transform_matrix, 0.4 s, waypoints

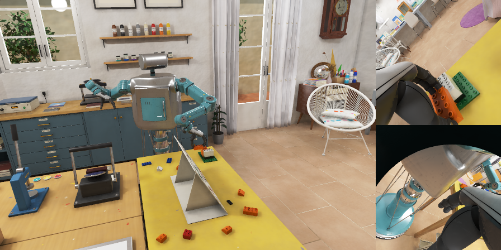R 103 -399 290, 1 0 -100, 0 100 0, 96, tips 15 -12 123, 21 106 124, 4 106 125. L 438 379 105, -1 0 -100, 35 -94 -1, 59, tips 15 -9 124, 21 -82 125, 4 -83 125. Base. Camera 1878 526 756, -94 -14 -33, -13 99 -5
right matrix: -1.000 -0.001 0.005 0.103 -0.001 1.000 0.000 -0.399 -0.005 0.000 -1.000 0.290; gripper: 0.096; thumb: 0.015 -0.012 0.123; index: 0.021 0.106 0.124; middle: 0.004 0.106 0.125
left matrix: 0.937 0.350 -0.009 0.438 0.350 -0.937 0.003 0.379 -0.007 -0.006 -1.000 0.105; gripper: 0.059; thumb: 0.015 -0.009 0.124; index: 0.021 -0.082 0.125; middle: 0.004 -0.083 0.125
base: 0.000 0.000 0.000

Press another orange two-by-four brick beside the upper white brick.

right matrix: -1.000 -0.001 0.006 0.102 -0.001 1.000 0.000 -0.398 -0.006 0.000 -1.000 0.290
left matrix: 0.937 0.350 -0.008 0.431 0.351 -0.937 0.004 0.388 -0.007 -0.006 -1.000 0.105; gripper: 0.044; thumb: 0.016 -0.024 0.123; index: 0.021 -0.071 0.124; middle: 0.004 -0.079 0.124
